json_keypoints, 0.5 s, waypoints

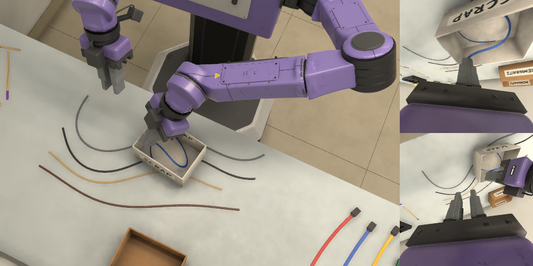R 428 -114 985, 34 20 -92, 13 96 26, 20. L 486 -11 889, 36 -31 -88, 69 73 3, 0. Camera 846 187 1979, -36 -8 -93, -34 94 5
{"right": {"points": [386.9, -138.3, 1095.7, 424.8, -133.6, 980.2, 430.2, -95.3, 990.4]}, "left": {"points": [442.7, 26.5, 994.4, 493.2, -3.5, 889.3, 479.4, -18.0, 888.7]}}

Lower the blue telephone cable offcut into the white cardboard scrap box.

{"right": {"points": [386.6, -137.5, 1095.9, 424.6, -132.9, 980.4, 430.0, -94.6, 990.7]}, "left": {"points": [443.4, 28.9, 945.6, 494.1, 2.7, 839.6, 478.8, -9.9, 837.3]}}
